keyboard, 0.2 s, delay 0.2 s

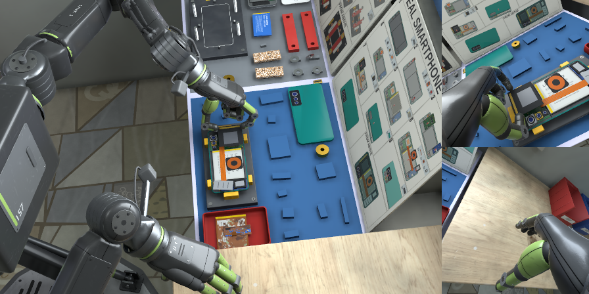R -136 1089 565, 0 100 0, 98 0 -21, 96, tips 15 -12 123, 21 106 124, 4 106 125, -13 107 122, -28 104 102. L -97 1229 993, -1 96 -27, -100 -2 -2, 29, tips 17 -17 107, 16 -78 108, 7 -45 63, -10 -43 56, -22 -41 51. Base. Camera 1264, -7 79 61, 100 9 0

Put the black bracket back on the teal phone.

L> a1 f4 x15
